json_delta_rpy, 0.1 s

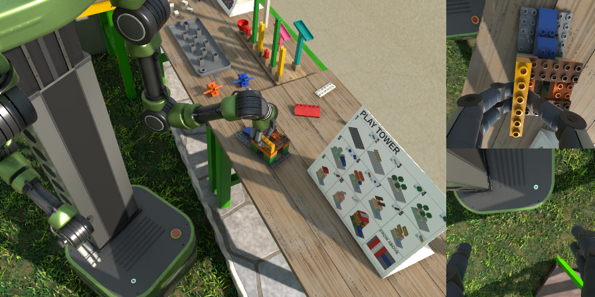R 72 -222 614, 0 0 -100, 100 0 0, 126, tips 0 -75 146, 12 74 147, -12 74 147. L 400 381 858, 1 4 -100, 20 98 4, 3, tips 0 10 146, 12 -10 146, -12 -11 146. Base. Camera 823 -417 1942, -37 50 -79, 80 60 0

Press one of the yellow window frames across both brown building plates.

{"left": {"grip": 0.14, "thumb": {"thumb_x": 0.0, "thumb_y": 8.0, "thumb_z": 0.2}, "index": {"index_x": 0.0, "index_y": -10.0, "index_z": 0.0}, "middle": {"middle_x": 0.0, "middle_y": -8.0, "middle_z": 0.0}}}
